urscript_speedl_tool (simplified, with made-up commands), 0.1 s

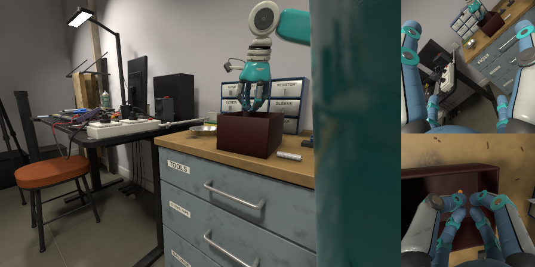R 148 28 495, -1 96 26, 99 -2 11, 11, tips 0 -12 123, 12 0 123, 0 12 123, -13 0 123. L -355 -110 26, 69 7 72, 72 -2 -69, 126, tips 0 73 123, 73 0 123, 0 -73 123, -73 0 123. Head -52 12. Camera 135, 0 21 98, 100 0 0

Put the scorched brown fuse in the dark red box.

right: speedl(in_tool([0.150, -0.112, -0.014, -0.08, -0.13, -0.02]), a=5)
right: rq_move(233)
right: set_thumb([0.000, 0.000, 0.000])
right: set_index([0.000, 0.000, 0.000])
right: set_middle([0.000, 0.000, 0.000])
right: set_ring([0.000, 0.000, 0.000])
left: speedl(in_tool([0.000, 0.000, 0.000, 0.00, 0.00, 0.00]), a=5)
left: rq_move(0)
left: set_thumb([0.000, 0.000, 0.000])
left: set_index([0.000, 0.000, 0.000])
left: set_middle([0.000, 0.000, 0.000])
left: set_ring([0.000, 0.000, 0.000])
set_head([0.00, 0.00])
